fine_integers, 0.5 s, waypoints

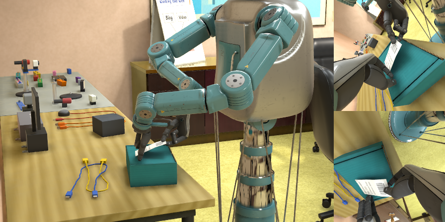R 403 106 902, 85 43 -31, -40 16 -90, 0, tips 16 45 123, 17 56 124, 7 45 63. L 504 154 872, 17 -4 -98, 17 99 -1, 0, tips 15 -36 124, 16 -58 126, 6 -44 74. Base. Camera 889 1803 1416, -27 -93 -23, -96 28 -2
40318,10587,90244,-14483,12578,-5281,0,1610,4479,12273,1659,5607,12407,675,4514,6289,50367,15439,87231,2484,29589,-404,0,1519,-3614,12446,1592,-5754,12566,637,-4375,7406,0,0,0

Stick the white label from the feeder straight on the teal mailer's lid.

40359,10556,88776,-14499,12665,-5171,53,1705,4987,12068,1738,5049,12214,673,4515,6277,50347,15426,87047,2488,29604,-395,0,1497,-3588,12430,1590,-5757,12568,635,-4367,7408,9,-5,-2
